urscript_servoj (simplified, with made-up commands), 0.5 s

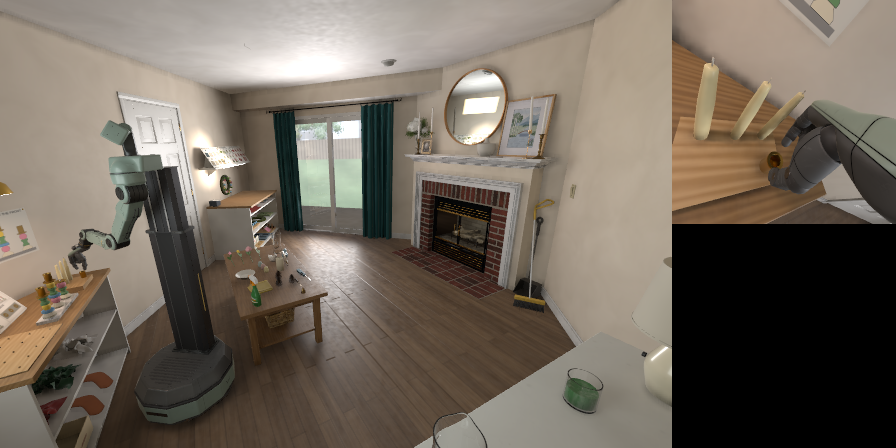R joints 107 36 60 11 -61 -18, -81 -711 105, 0 1 -100, -2 -100 -1, 26, tips 20 24 148, 20 87 150, 8 52 89, -14 48 79. Torso joints 685. Base. Camera 1353 1292 853, -94 -16 -29, -15 99 -4
servoj([1.8653, 0.6353, 1.0497, 0.1873, -1.0716, -0.3127])
rq_move(197)
set_thumb([0.020, 0.024, 0.148])
set_index([0.020, 0.087, 0.150])
set_middle([0.008, 0.052, 0.089])
set_ring([-0.014, 0.048, 0.079])
set_torso([0.685])
set_base([0.000, 0.000, 0.0000])

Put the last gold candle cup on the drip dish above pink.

servoj([1.8656, 0.6447, 0.9879, 0.1924, -1.0094, -0.3266])
rq_move(196)
set_index([0.019, 0.087, 0.150])
set_middle([0.007, 0.053, 0.089])
